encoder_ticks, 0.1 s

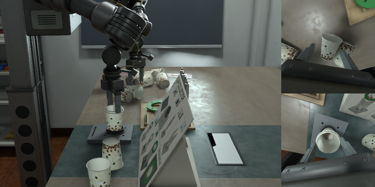R joints 71 42 -111 135 -74 -35 -24, 295 -270 129, 1 1 -100, 41 -91 0, 71. L joints 74 26 -112 110 -66 -24 -47, 395 182 92, 0 0 -100, -63 -78 0, 80. Torso joints 844. Base. Camera 352 -1556 625, 4 94 -33, 100 -4 -1
2853,2531,779,3584,1203,1655,1778,71,2886,2344,770,3302,1292,1777,1513,80,844,0,0,2048

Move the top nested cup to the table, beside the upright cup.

2904,2518,732,3604,1226,1667,1805,68,2885,2344,770,3300,1293,1777,1511,80,844,0,0,2048
